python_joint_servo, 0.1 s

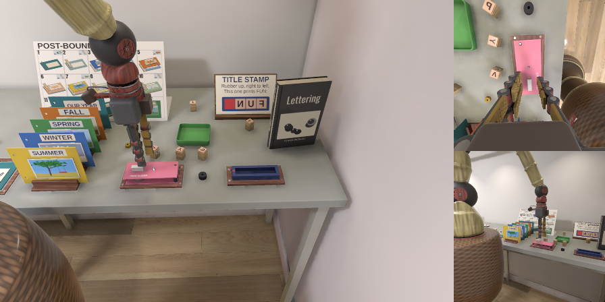R joints 20 1 39 110 -1 29 49, 431 -149 85, 1 -1 -100, -93 -37 0, 30. Torso joints 263. Base. Camera -5 -513 567, 71 23 -66, 32 -95 2
arm.servo_j([0.355, 0.012, 0.679, 1.922, -0.010, 0.514, 0.848])
arm.gripper.move(0.030)
torso.move(0.263)
base.move(0.000, 0.000, 0.000)

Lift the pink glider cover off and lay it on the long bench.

arm.servo_j([0.324, -0.007, 0.686, 1.949, 0.005, 0.504, 0.867])
